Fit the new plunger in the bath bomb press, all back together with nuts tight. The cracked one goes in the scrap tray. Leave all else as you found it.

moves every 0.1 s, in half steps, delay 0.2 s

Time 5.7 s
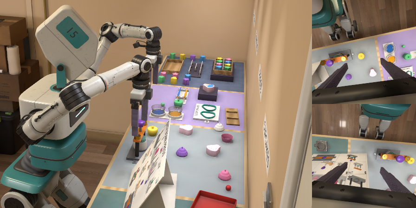C525 R495709643500600500524500597128e440655593 L506706738500600500525500597128e453653788

hold
E490497
E466490
E437481
E418475
E420475
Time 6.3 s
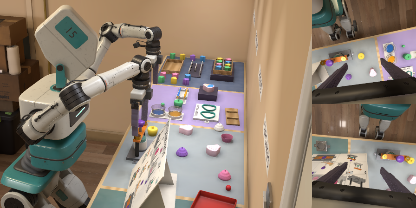C525 R495709643500600500525500597128e440655593 L506706738500600500525500597128e453653788

E443483
hold
hold
hold
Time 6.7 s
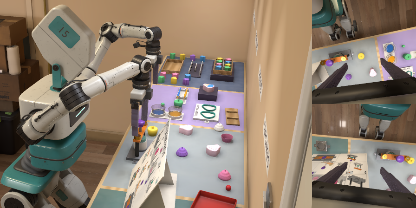C525 R495709643500600500525500597128e440655593 L506706738500600500525500597128e453653788

hold
hold
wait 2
B500500508
B500500524
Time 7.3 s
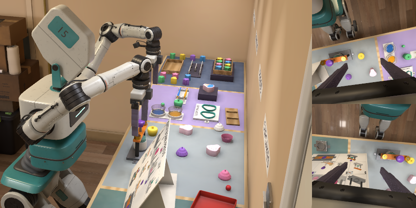C525 R495709643500600500525500597128e440655593 L506706738500600500525500597128e453653788

R500500502 L499500502 B500500541
R501500504 B500500553
B500500555
L500500502 B500500549
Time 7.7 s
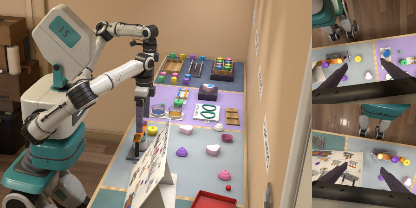C525 R499709654500600500514500599128e450655599 L500706750500600500514500599128e441653794

L500500500 B500500536
B500500517
R500500496 L502500496
R500500496
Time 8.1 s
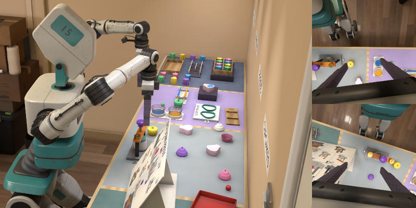C525 R502709667500600500502500600128e460655606 L492706762500600500503500600128e428653799

hold
hold
hold
R500494500 L500494500
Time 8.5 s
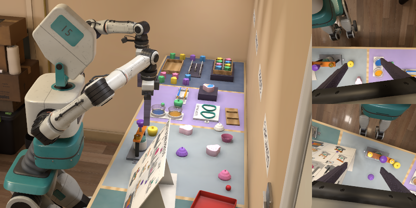C525 R502709666500600500503500600128e459655605 L493706761500600500503500600128e429653799

R500482500e500482500 L500482500e500482500
R500468500e500464500 L500468500e500464502
R500456500e500456500 L500456500e500456500
R500448500e500456502 L500448500e500456496
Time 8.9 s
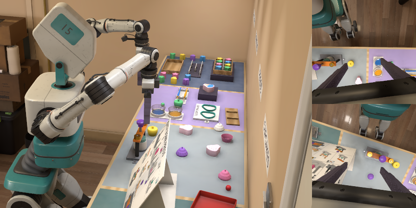C525 R502705666500600500503500600128e459651606 L493702761500600500503500600128e429649799

R500450500e498458502 L500450500e500456496
R500460500e500460500 L500460500e500460500
R500462500e500460500 L500462500e500460500
R500460500e500460500 L500460500e500460500
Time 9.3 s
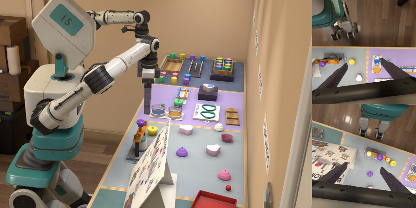C525 R502694666500600500503500600128e459642606 L493692761500600500503500600128e429639798

R500460500e500460500 L500460500e500460500
R500460500e500460500 L500462500e500460500
R500462500e500460500 L500462500e500460500
R500464500e500462498 L500462500e500462502
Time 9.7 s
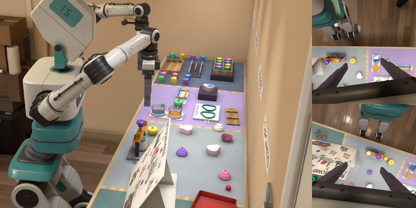C525 R502686666500600500503500600128e459633606 L493683761500600500503500600128e429630798

R500470500e502464496 L500470500e500464504
R500482500e502474496 L500484500e500474504
hold
hold
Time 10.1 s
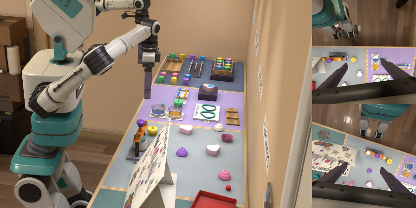C525 R502679666500600500503500600128e459625605 L493676761500600500503500600128e429623799

hold
hold
hold
R498512506500514500460 L502508500496504496460
R496526514500532500460 L502520498494510492460
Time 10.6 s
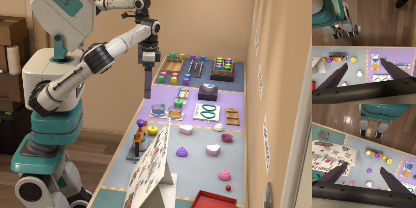C525 R502679666500600500503500600128e459626605 L493676761500600500503500600128e429623799

R493546528500556500460 L504536498488516484460
R487564540500578500500e501492524 L504550496483524476500
R485578548500592500460e499488534 L506558496481528471460
R485584550500602500460e501488542 L506562496479530469460
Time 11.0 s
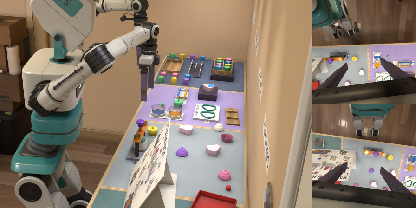C525 R501687670500600500535500594113e460625609 L493682760509599493513506599107e425631808

R485586550502606500500e503492550 L506564496481530467466
R485584550502604500500e502494556 L506564494483530464500
R485578548500598500500e502494560 L504564494485528462500
R487570542500588498500e502496560 L506562492487528460500
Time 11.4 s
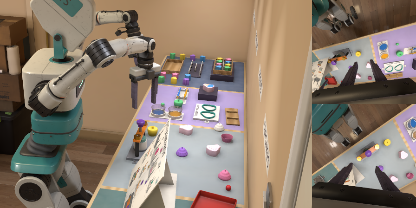C525 R497706681500600500590500543088e460623620 L495696759529592474538514592046e417659822

R493552532502566498500e499500544 L506562492489528460500e464698487
R495532518502542500500 L504562494489524460500e447684460
R496514508502520500500 L504560496491522458500e432670436
L504558496493522456500e424646418
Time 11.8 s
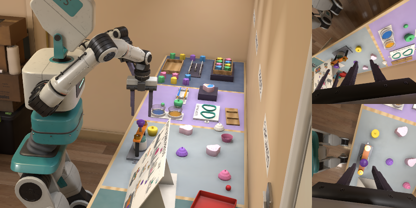C525 R495720690500600500599500486062e460623630 L496710758548577457560507580046e408703820

L502558496495520458500
L502554496503522460500
L504536500525528467500
L506520500547534477500
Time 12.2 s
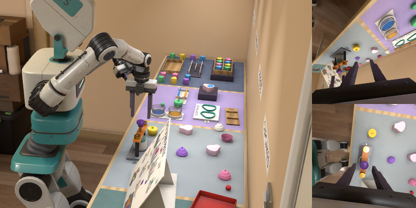C525 R495721690500600500598500481062e460622631 L496723757562556445572489569046e392729802

L508510500558540484500
L508506502560544486500
L508506504558546488500
L506506502556550490500
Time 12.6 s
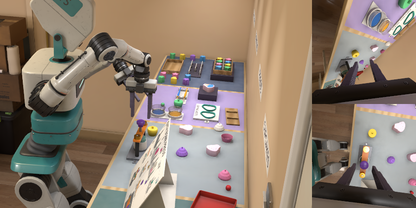C525 R495721690500600500598500481062e460622631 L498727757557565449582457537046e399720810

L506506502554552492500
L506504502550552493500
L504502502538542495500
L502502500524532499500
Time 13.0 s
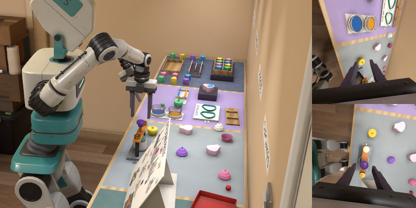C525 R495721690500600500598500481062e460622631 L500729757544581460583446483046e411699821

L502502500518526499500e516380514
L504500504518524499500
L504502504520528499500e522356487
L504502502530544501500
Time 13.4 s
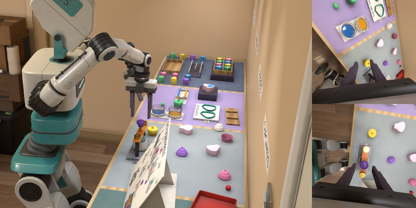C525 R495721690500600500598500481062e460623630 L500729758536587467574452453046e416669824

L506502500536558503500
L508502500536566505500
L506502502534568509500
L504502502532568511500
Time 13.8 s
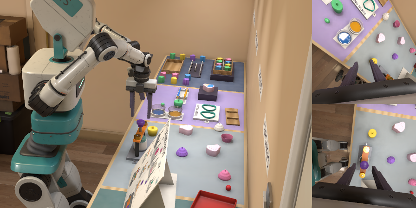C525 R495721690500600500598500481062e460623631 L501730758525594478551468420046e428646816

L504500502528568511500
L504500504522564513500
L504500504518554513500
L504500502512540510500
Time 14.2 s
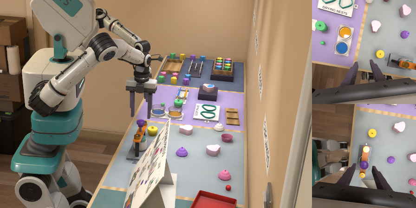C525 R495721690500600500598500481062e460623631 L502730758508599493504492400046e442639806

L502500500506524506500
L500500502504510504500
hold
hold
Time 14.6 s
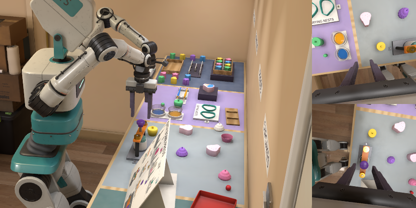C525 R495721690500600500598500481062e460623630 L503730759500600500479500402046e447637802

R500516500500500500494
R500530500
R500538502
R500538502
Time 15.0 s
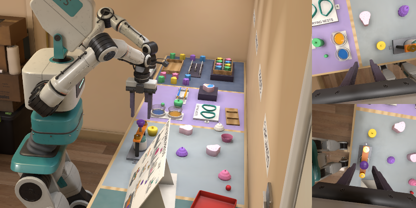C525 R495723690500600500598500481062e461624631 L503730759500600500479500402046e447637802

R500534500
R500524498
R500512500
R500504500
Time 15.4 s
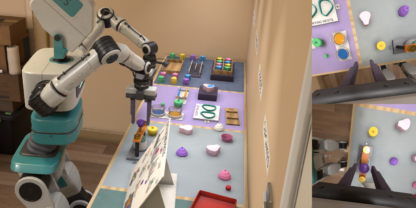C525 R495731690500600500598500481056e464626633 L503730759500600500479500402046e447637802

hold
R500500500500500500460
R500498500500500500460
R500498500500500500460
hold
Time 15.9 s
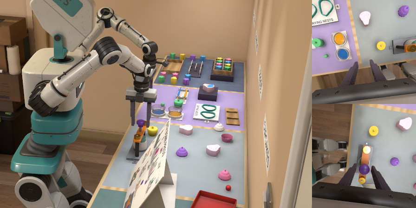C525 R495732690500600500598500481056e464627633 L503730759500600500479500402046e447637802

R500500500500500500460
R500500500500500500490
R500498500500500500490
R500488500500500500490
R500476500
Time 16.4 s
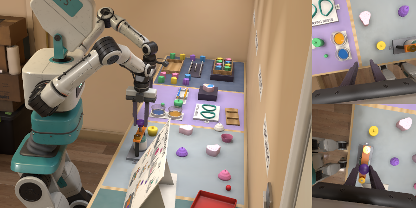C525 R495731690500600500598500481036e464627633 L503730759500600500479500402046e447637802

R500470500
R500466500
R500466500
R500462502
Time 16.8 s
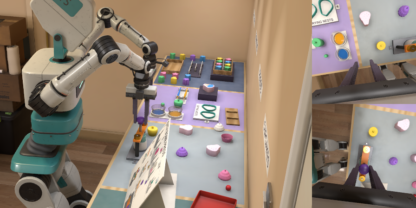C525 R495726690500600500598500481036e462625631 L503730759500600500479500402046e447637802

R500454502e484482498
R500460502
R498486498
hold
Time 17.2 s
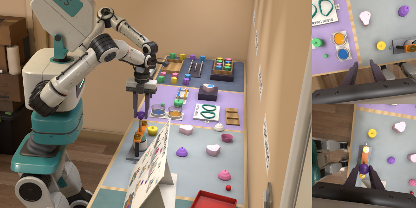C525 R495719690500600501598500481036e460622630 L503730759500600500479500402046e447637802

hold
hold
hold
hold
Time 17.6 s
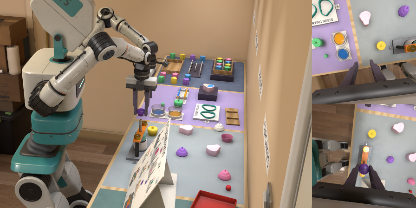C525 R495718690500600500598500481036e459622630 L503730759500600500479500402046e447637802

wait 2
Le498484490
Le497468476
Le497460468
Le497460466
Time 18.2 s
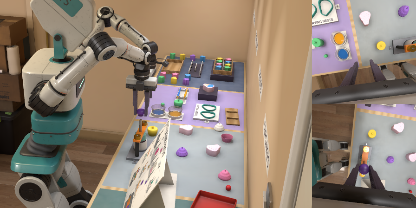C525 R495718690500600500598500481036e460622630 L503730759500600500479500402046e447634799

R496502492500506500500 L500500502498500496500
R489506476500516500500 L500500500496502492500
R479514451500534500500 L502500500492504486500e471516537
R466522423500552500500 L504500498485504476500
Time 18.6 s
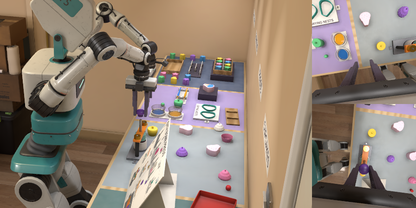C525 R494719688500600500597500476036e459621628 L503730759503600499478499402046e445629796

R457530401500566500500e470480427 L504498498481506469500
R451532389498574500500e479498403 L502498498481506467500
R449534385498578502500e481512391 L504498496481506467500
R451534385498578502500e477522387 L504496498481506465500
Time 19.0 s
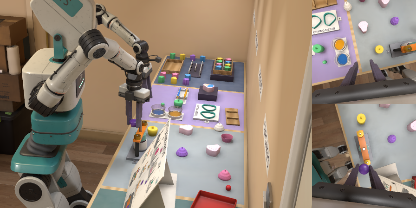C525 R485725668500600501575500434036e452617612 L504730759524596485473492404046e431637809

R457548407498564500500e489536404 L504496498483506464500e423574550
R472568437498542500500e514550436 L504496496483506466500e433542528
R485580462498524500500e537558463 L504496498483504466500e438504506
R496578484498510500500e547562481 L504494500485504466500
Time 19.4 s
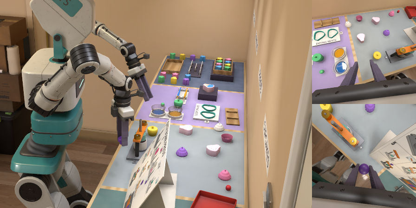C525 R476736648500600501537501407036e451625592 L505729758547583471466487407046e415650820

R498572496e548564491 L502494502485504464500
R502564502e540564489 L500494504483502464500
R502554502e532560487 L498492502485502468500
R500540500e522548487 L498494498489504474500
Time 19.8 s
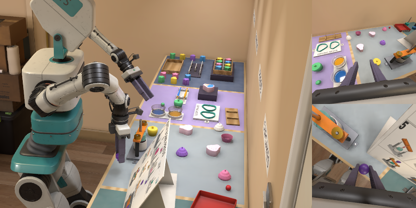C525 R475752646500600500533500406036e461639588 L505727758566563460459486410046e404649820

R500528500e514536490 L500496496491504478500
R500522500e510528492 L500500488496502486500
R500512500 L497504466506502504500
L496508448519502519500
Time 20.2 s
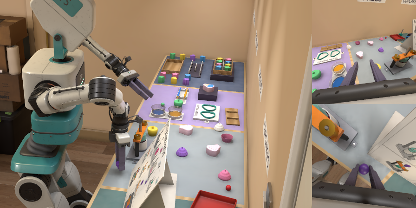C525 R475760646500600500533500406036e464648586 L505726756575548454454487412046e396662822

L494512438525504529500
L492512436525504533500
L490510436525504533500
L490508438525506533500
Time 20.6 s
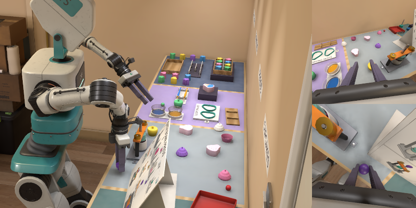C525 R475760646500600500533500406036e465648586 L504728743562568461454492412046e412673824

L490508438525506533500
L490508436527506533500
L490508436527506533500
L488506438525506533500
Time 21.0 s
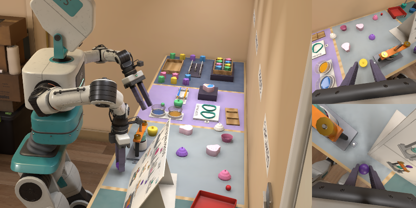C525 R475760646500600500533500406036e465648586 L502729729541587474451497413046e446695812

L486506438525506533500e609480401
L488504438523506533500e591456405
L490500442521506531500e572444416
L491500450517506528500e552446428
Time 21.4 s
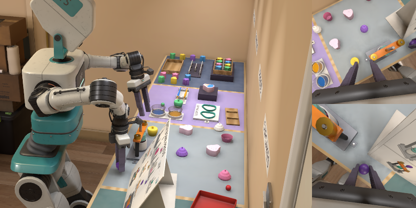C525 R475760646500600500533500406036e465648586 L500731715516598490448500415046e471692790

L493500466513504518500e532464447
L495500480506502510500e517480467
L498500490e506490490
R500500500 L500500496500500502500
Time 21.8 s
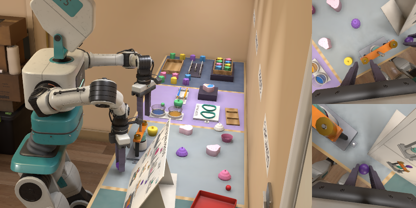C525 R475760646500600500533500406036e464648586 L498731707501600500445501416046e479683777

L500500500
hold
hold
R500508500 L500510500
R500518500e508522494 L502520500e498498506
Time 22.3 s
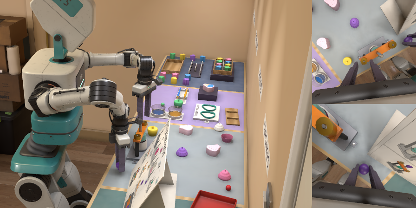C525 R475760646500600500533500406036e464648586 L498731707500600500445500416046e479683777

R500520500e508530492 L502526500e496490510
R502516500e504524492 L502528500e494498506
L500524500e498510502
R500502500500500500520 L498518500500500500460e498510502
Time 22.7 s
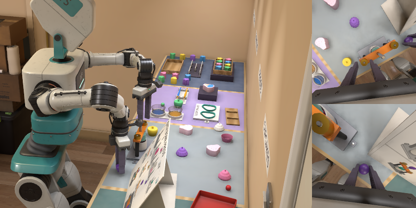C525 R475763646500600500533500406036e466653585 L498735707500600500445500416046e479682778

L500508498498500500460e498502504
L500502500500500500460
L500500500500500500460
L500500500500500500473
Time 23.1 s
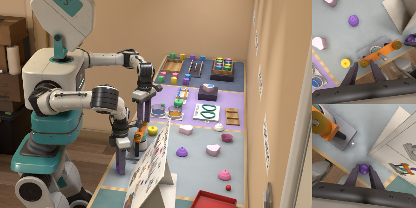C525 R475764646500600500533500406036e466654585 L498738707500600500445500416033e479683778

hold
R500498500 L500500500500492500500
R500484500e492504484 L500500500500452500500
R500466500e485506476 L500500500500404500500
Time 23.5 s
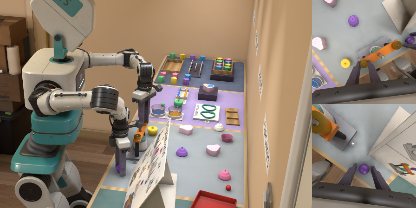C525 R475764646500600500533500406056e466654585 L498738707500600500445500416027e479683778

R498444500e477486475 L500500500500386500500
R500424500500502500490 L500500502500384500500
R500414500500504500500 L500500502500384500500
R502416500500512502500 L500500502500384500500
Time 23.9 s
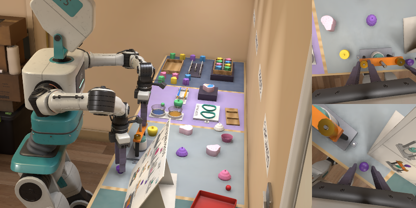C525 R475754646500600500533500406056e461651580 L498738707500600500511500401027e479684778

R506438500500546502500 L500500502500384500500
R510464498498582500500e486470504 L500500502500382500500
R512478498498598500500e490470510 L500500502500382500500e500494500
R514480500500602500500e492474508 L500500502500384500500e500474504
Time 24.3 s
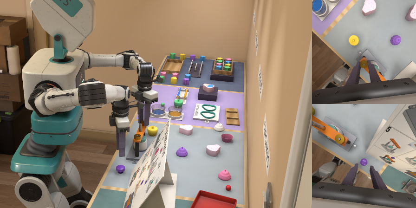C525 R476739645500600500508500400046e456644578 L498738707500600500584500446027e479686778

R514480498500602500500e490476506 L500500502500384500500
R512480498500600500500e490476508 L500500502500384500500
R512482498500594500500e490478508 L500500502500384500500
R512484498500584500500e492478510 L500500502500384500500
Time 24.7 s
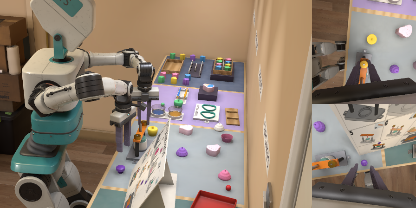C525 R479734645500600500437500423046e453638580 L498738707500600500595500531027e479683779

R508488500500562500500 L500500502500382500500
R504492500500540500500 L500500502500382500500e500500500
R502496500500520500500 L500500502500384500500
L500500502500384500500
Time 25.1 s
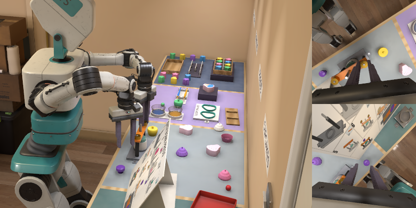C525 R481731645500600500405500468046e452635581 L498738707500600500536500593027e479684778

L500500502500384500500
L500500500500384500500e500500500
L500500500500384500500
L500500500500392500500
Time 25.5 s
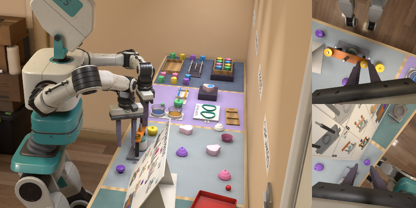C525 R481731644500600500404500473046e452635581 L498738707500600500451500587027e479684778

L500500500500432500500
L500500500500476500500
hold
hold
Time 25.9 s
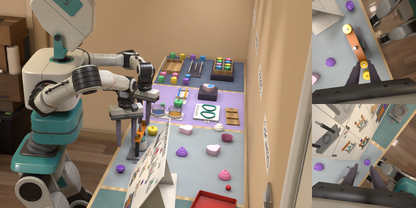C525 R481731645500600500404500473046e452635581 L498738707500600500409500541027e479685778

L500500500500500500510
hold
hold
hold
L500500500500526500500
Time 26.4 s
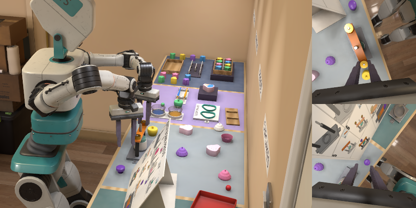C525 R481731645500600500404500473046e452635581 L498738707500600500409500541037e479685778

L500500500500572500500
L500500500500602500500e500494502
L500500500500610500500
L500500500500612500500
